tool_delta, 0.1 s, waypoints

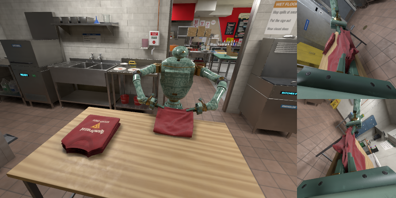R 138 597 1055, 91 27 -31, 11 -89 -44, 9. L 353 599 1011, -96 28 5, 28 89 36, 8. Base. Camera 1467, 1 43 90, 100 -2 0

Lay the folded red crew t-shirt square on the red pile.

R506540493497504528496 L505461488503505473496 B499500500
